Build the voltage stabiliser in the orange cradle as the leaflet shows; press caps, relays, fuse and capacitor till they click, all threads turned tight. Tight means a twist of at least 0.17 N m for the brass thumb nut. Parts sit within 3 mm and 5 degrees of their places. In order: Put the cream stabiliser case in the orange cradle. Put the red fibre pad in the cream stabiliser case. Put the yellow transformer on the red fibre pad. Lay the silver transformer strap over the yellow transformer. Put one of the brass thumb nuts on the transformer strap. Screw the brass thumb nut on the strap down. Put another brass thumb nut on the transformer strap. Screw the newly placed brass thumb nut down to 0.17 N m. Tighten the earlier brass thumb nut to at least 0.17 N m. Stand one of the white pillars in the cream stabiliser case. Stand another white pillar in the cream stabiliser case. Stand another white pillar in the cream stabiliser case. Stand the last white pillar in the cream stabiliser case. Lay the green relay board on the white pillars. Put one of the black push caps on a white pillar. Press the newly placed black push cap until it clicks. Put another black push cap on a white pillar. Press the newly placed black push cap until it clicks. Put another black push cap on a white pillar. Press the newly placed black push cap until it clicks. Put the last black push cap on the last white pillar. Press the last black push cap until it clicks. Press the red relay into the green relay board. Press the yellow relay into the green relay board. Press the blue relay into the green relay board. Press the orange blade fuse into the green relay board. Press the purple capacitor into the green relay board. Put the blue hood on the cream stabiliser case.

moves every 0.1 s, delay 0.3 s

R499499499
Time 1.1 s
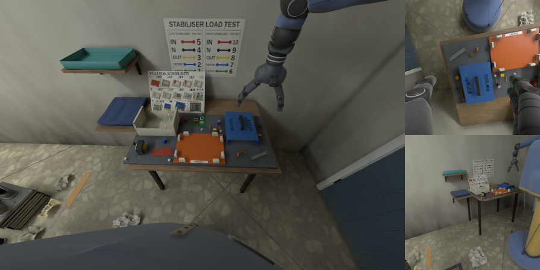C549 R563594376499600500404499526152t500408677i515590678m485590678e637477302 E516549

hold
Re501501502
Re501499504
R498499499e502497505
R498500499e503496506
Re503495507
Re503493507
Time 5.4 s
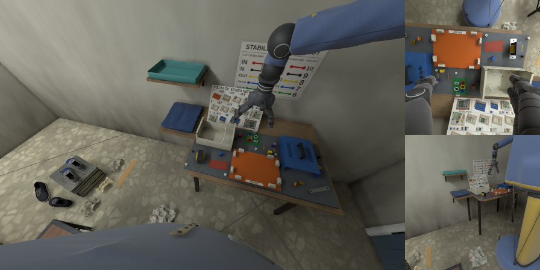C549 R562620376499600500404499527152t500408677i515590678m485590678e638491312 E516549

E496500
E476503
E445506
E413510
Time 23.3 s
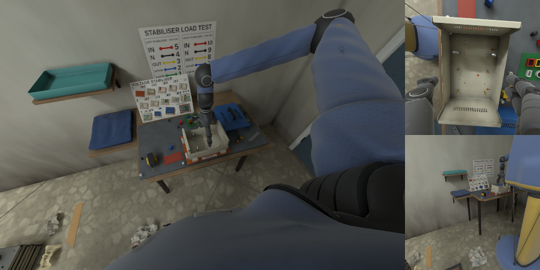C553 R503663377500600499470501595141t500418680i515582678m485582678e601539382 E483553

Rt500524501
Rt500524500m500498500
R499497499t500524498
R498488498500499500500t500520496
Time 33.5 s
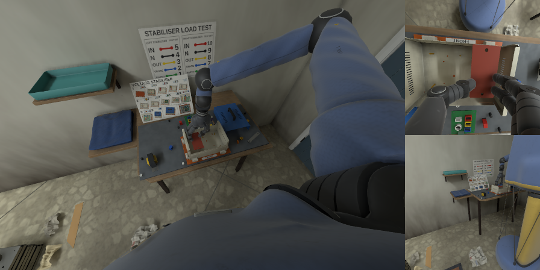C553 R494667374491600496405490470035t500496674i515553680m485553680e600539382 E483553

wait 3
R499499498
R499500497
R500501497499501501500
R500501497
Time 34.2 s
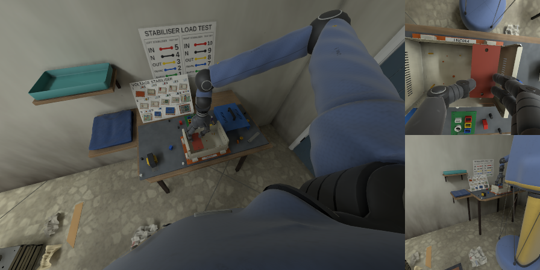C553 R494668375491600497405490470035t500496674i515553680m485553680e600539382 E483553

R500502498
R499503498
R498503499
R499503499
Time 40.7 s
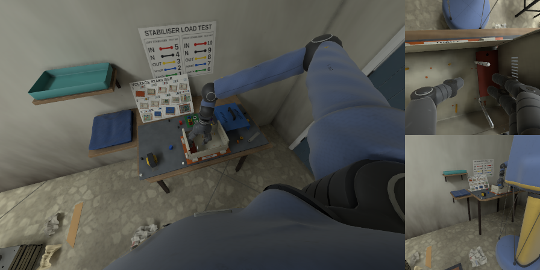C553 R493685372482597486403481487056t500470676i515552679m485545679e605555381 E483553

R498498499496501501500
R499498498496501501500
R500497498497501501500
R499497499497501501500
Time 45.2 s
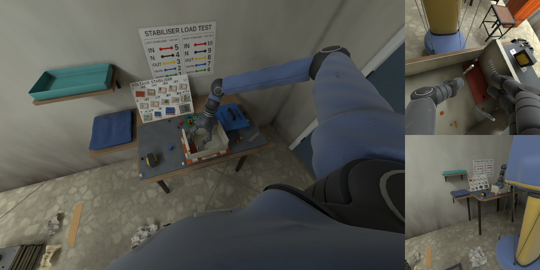C553 R491679370465582454406468514054t500470676i515547679m485545679e614561376 E483553

R501479501519484490500i500497500e467464512
R502479501519482491500e468466510
R502482500516480494500e472472507
R499485500513477496500
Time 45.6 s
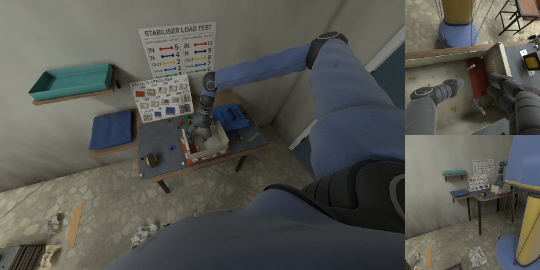C553 R492673371482593467402479495053t500470676i515547679m485544679e605550381 E483553

R497490500509475498500
R496493499505473499500
R495495499503472499500e483489504
R495495499503473499500e484488503
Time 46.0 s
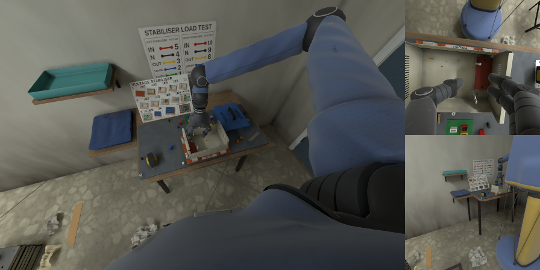C553 R493665372496599487407491463052t500470676i515544679m485544679e594537384 E483553

R495494499503473500500e488490502
R496495498502473501500e492493500
R496494499502473501500
R496495498503473501500
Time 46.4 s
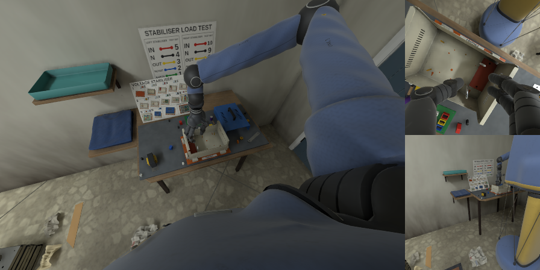C553 R491663373501600492430495429052t500470676i515544679m485544679e587532385 E483553

R495494499503473502500
R495495499502473502500
R494497498501473501500e498495501
R492501497501474501500e493495501
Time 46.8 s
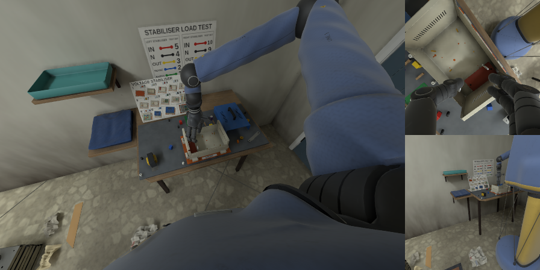C553 R490661373502600497463498407052t500470676i515544679m485544679e583528386 E483553

R488507496501476501500
R486512495501479501500
R486512495500483501500
R489510495500488500500
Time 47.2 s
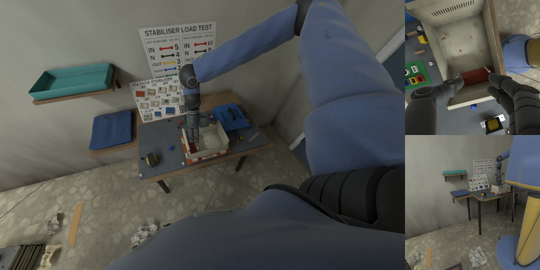C553 R487661373500600499502499400052t500470676i515544679m485544679e581526386 E483553

R494505496500493500500
hold
hold
hold
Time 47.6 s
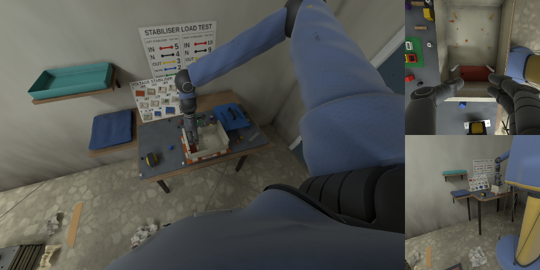C553 R482666371500600499527499404052t500470676i515544679m485544679e574528387 E483553

R499499499t500492500i500507500m500507500
Rt500490501i500508500m500508500
Rt500490501i500508500m500508500
Rt500490501i500508500m500508500
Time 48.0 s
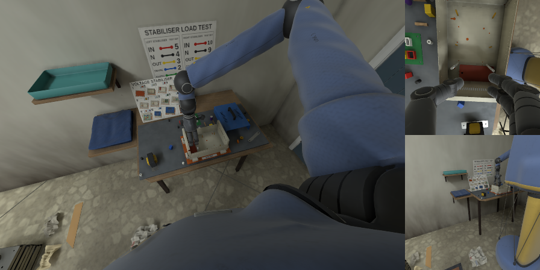C553 R482666371500600499530500404052t500470676i515544679m485544679e574528388 E483553

Rt500490501i500508500m500508500
Rt500490501i500508500m500508500
Rt500490500i500508499m500508499
Rt500490500i500508499m500508499
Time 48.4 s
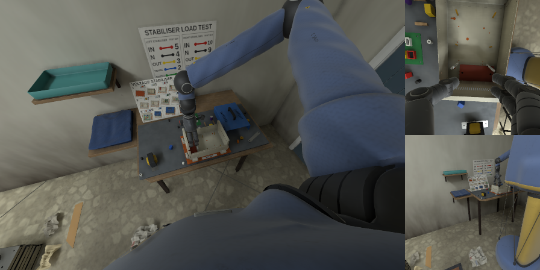C553 R482666371500600499530499404072t500458677i515553679m485553679e574528388 E483553

Rt500491499i500508499m500508499
Rt500492499
Rt500493499
hold
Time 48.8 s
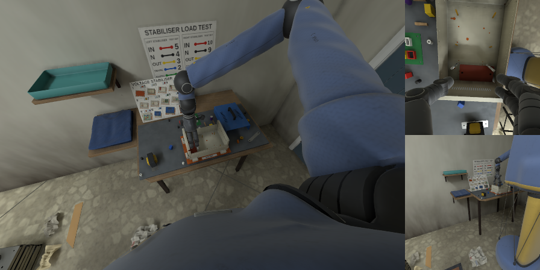C553 R482666371500600499529500404095t500445678i515563679m485563679e574528388 E483553

Ri500501500
hold
hold
hold
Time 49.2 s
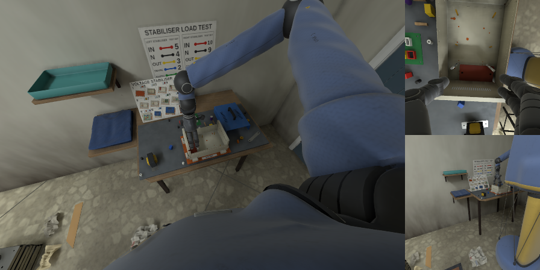C553 R482666371500600499529500404109t500437677i515568678m485568678e574528388 E483553

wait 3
Rt500508501i500504500m500504500
hold
Rt500506500i500504500m500504500
Rt500503500i500504500m500504500
Rt500502499m500504500
Rt500502499i500503500
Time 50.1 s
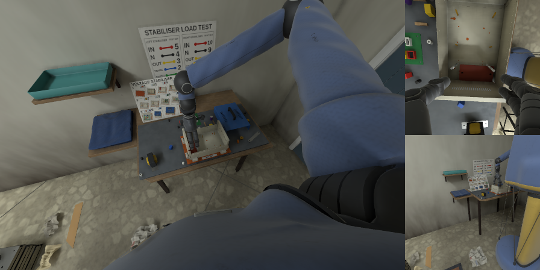C553 R482666371500600499529500404107t500441678i515571678m485571678e574528388 E483553

Rt500502499i500503500m500502500
Rt500503499i500502500
hold
Rt500503500
Rt500502500
hold
R499500499
R499503499501500500500
R499507500
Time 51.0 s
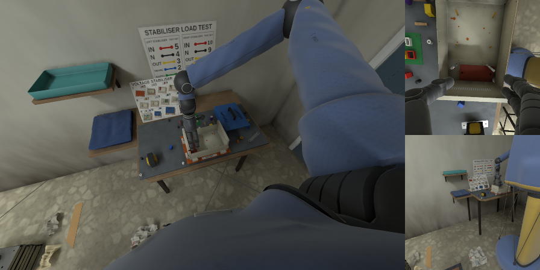C553 R482666371500600499529500404105t500449676i515576678m485576678e574528388 E483553

R499510500
R499512500t500499500
R499513499e498509502
R499513498e498508502
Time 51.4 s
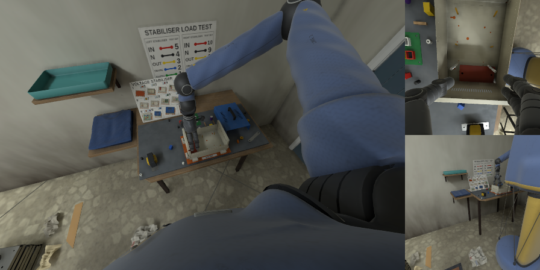C553 R482669371500600500530500404104t500449676i515576678m485576678e574530388 E483553

R499513498
R500513499
R500512499
R500510499
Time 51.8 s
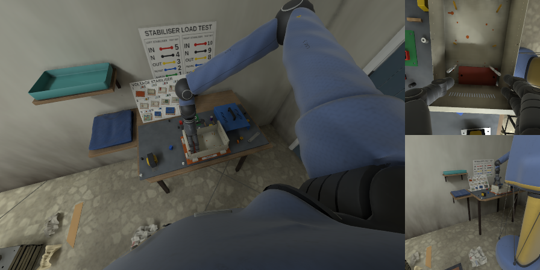C553 R482675371500600500529500404105t500449676i515576678m485576678e572534389 E483553

hold
R499501498i500502499m500502499
Ri500503499m500503499
Ri500504498m500504498
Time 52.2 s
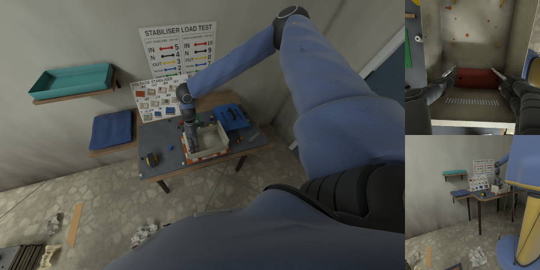C553 R482680371500600500530500404104t500448676i515575679m485576679e571538389 E483553

Ri500505498m500505498
Ri500506498m500505498
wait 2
R500501497
R500504498502500500500
R500507497i500500501m500500501
R500510497i500498502m500498502
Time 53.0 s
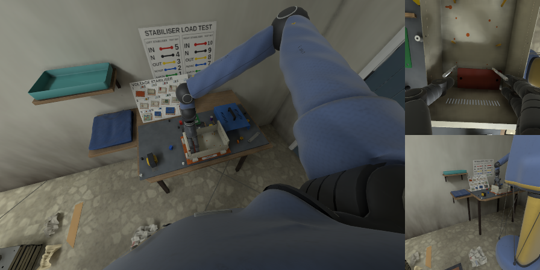C553 R482681372500600500530500405105t500448676i515577678m485577678e571538389 E483553

R500511496i500497502m500497502
R500508497i500499501
R500504498t500501500i500501500m500501500
Ri500504498m500504499
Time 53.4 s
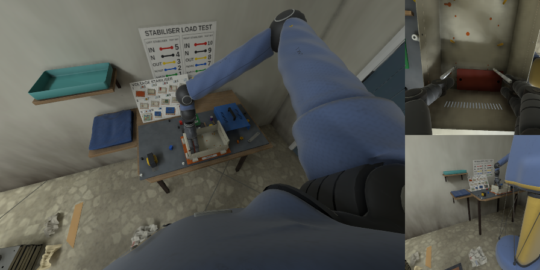C553 R482684372500600500530499405104t500448676i515575679m485575679e570540389 E483553

hold
hold
hold
hold
hold
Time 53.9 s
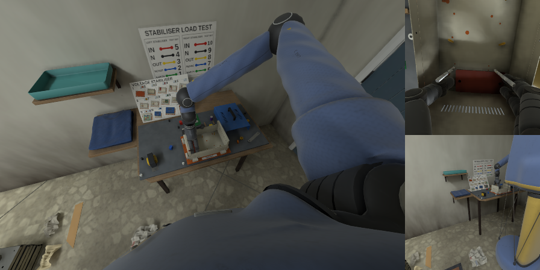C553 R482686372500600501530501405103t500449676i515574679m485575679e570542390 E483553

R500499498
R499501498499500500500
R499502499t500499500i500503499
R500503499i500505499m500503498
R500502498i500506499m500504497
R500502498i500506499m500504497
R499499499
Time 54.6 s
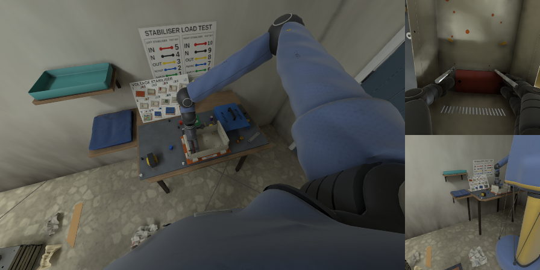C553 R482687372500600500530500405104t500449676i515575678m485576679e570543390 E483553

R500498498m500505499
R500497497
hold
hold
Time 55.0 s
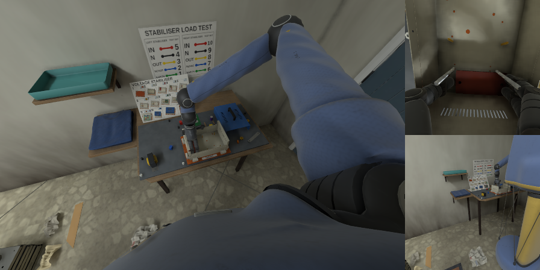C553 R482687372500600500530500405107t500448676i515579678m485577677e570544390 E483553

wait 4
R499500497
R499501498
R499502498
R500502498
R500502498
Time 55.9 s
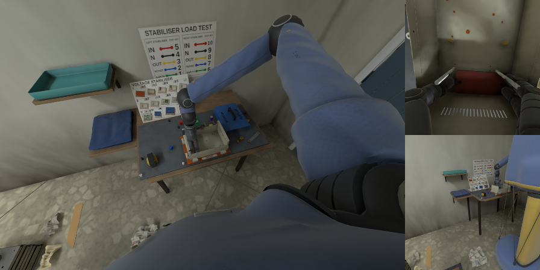C553 R482687372500600500530500405107t500448676i515579678m485577677e570544390 E483553

R500502498t500502499i500495500m500498501
R499502498t500503498m500496502
Ri500494501m500495503
Rt500501500i500499501m500497502
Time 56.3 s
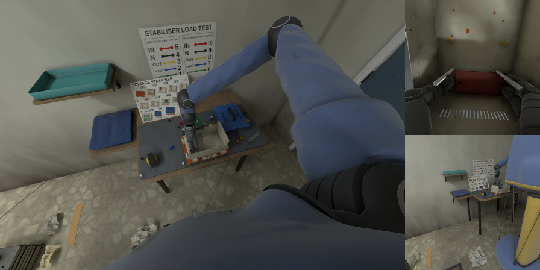C553 R481688372500600500530500405108t500449676i515580678m485578677e570545390 E483553

Rt500501500i500501500
Rt500499501i500503500m500500499
Rt500498501i500503499m500502498
Rt500497501i500501500m500504497
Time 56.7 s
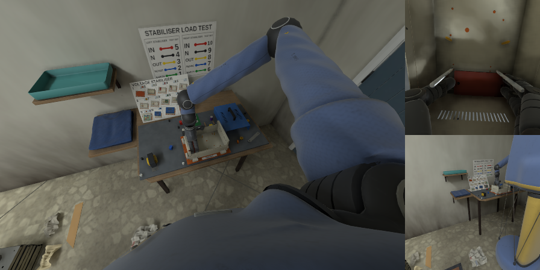C553 R481689372500600500530500405101t500452675i515575678m485575679e570545390 E483553

Rt500497501m500505497
hold
Rt500499500m500503499
Rt500501499m500502501
R500498499500501499500t500502498m500498502
R500499499m500496503
Rt500502499
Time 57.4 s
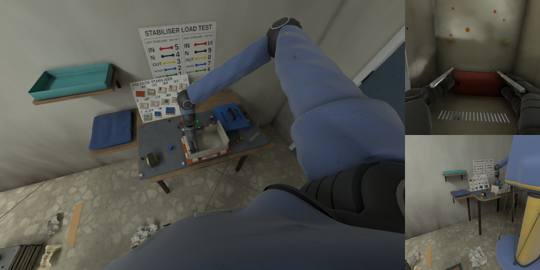C553 R481689372500600500530500405106t500449676i515577678m485577677e570545390 E483553

R499500499
Rt500498502m500501499
Rt500497502m500504497
Rt500496502
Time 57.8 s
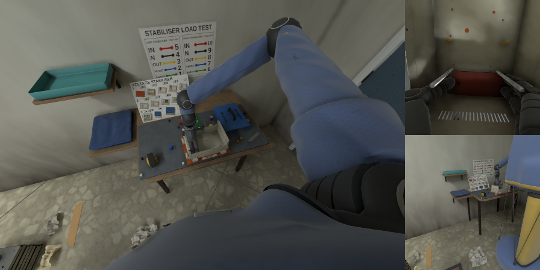C553 R482689372500600500529500404102t500452674i515577678m485575679e569545390 E483553

Rt500497501i500494500m500498499
Ri500494501m500494501
Rt500501499i500494501
Ri500492501
Rt500501498i500492500
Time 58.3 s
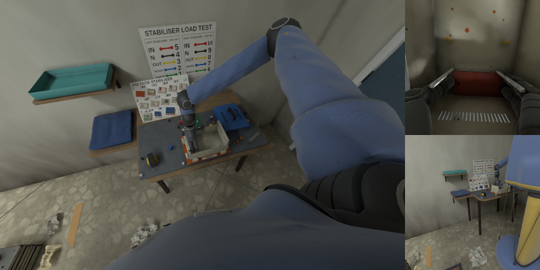C553 R481689372500600500529500404106t500448677i515576678m485577677e569545390 E483553

Rt500501498i500492500
Rt500501498i500493500
Rt500498501i500497499
Rt500498503
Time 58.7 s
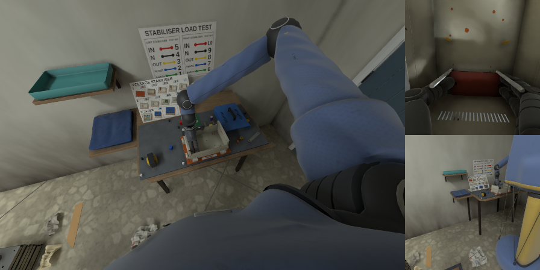C553 R481689372500600500529500404098t500450676i515568679m485572678e569545390 E483553

Rt500499504
Rt500499503
Rm500499500
Rt500499499i500501500
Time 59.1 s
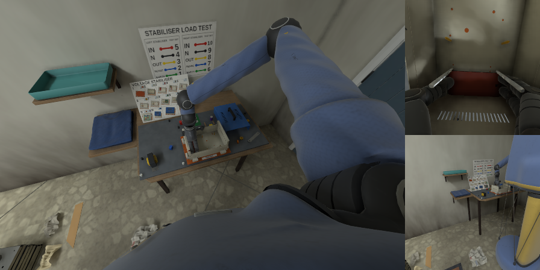C553 R481689372500600500529500404097t500448676i515564678m485572678e569545390 E483553

Rt500497497
R500500498t500496498
R501499497t500497499
R501499497499499499500t500498499m500499500
R501499497t500498499m500497500
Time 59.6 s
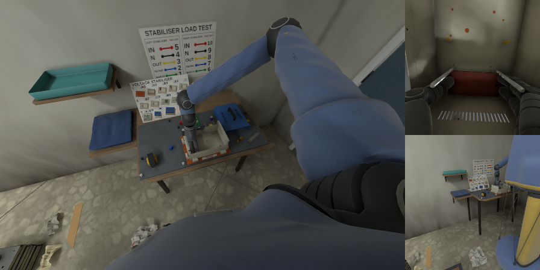C553 R481689372500600500529500404097t500448677i515564678m485571678e569545390 E483553

hold
Rt500499499
Rt500499499
hold
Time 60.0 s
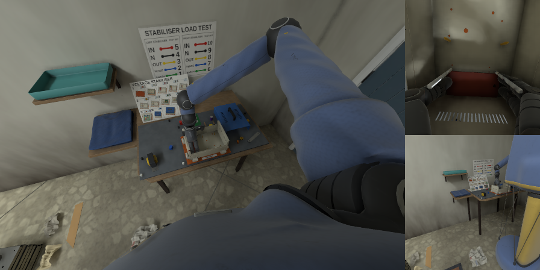C553 R482690371501600499530499405101t500444675i515564678m485570678e569545390 E483553

Ri500494500m500492500
hold
Rm500492500
Ri500496501m500493500
Ri500495501m500491500
Ri500493501m500491500
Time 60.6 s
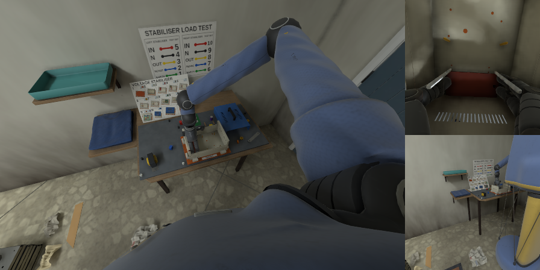C553 R482690371501600499530499405097t500443674i515561678m485563678e569545390 E483553

Ri500493501
Rt500500499i500492500
Rt500500498m500497500
Rt500500498i500495499m500499500
